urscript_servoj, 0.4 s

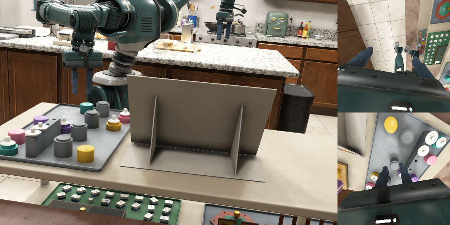R joints 73 101 -75 77 -87 90 12, 281 -674 189, -1 0 -100, -58 -82 0, 31. L joints -22 127 34 117 123 -80 42, 372 282 310, 0 0 -100, 0 -100 0, 110. Torso joints 449. Base. Camera 1040 -1583 494, -43 85 -29, 88 47 8
servoj([1.2738, 1.7571, -1.3055, 1.3433, -1.5131, 1.5628, 0.2058]) # right
rq_move(184) # right
servoj([-0.3903, 2.2177, 0.5879, 2.0433, 2.1497, -1.3973, 0.7358]) # left
rq_move(0) # left
set_torso([0.449])
set_base([0.000, 0.000, 0.0000])

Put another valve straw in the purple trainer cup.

servoj([1.2340, 1.7851, -1.3432, 1.0724, -1.4664, 1.5195, -0.0938]) # right
rq_move(177) # right
servoj([-0.3910, 2.2188, 0.5880, 2.0426, 2.1496, -1.3971, 0.7357]) # left
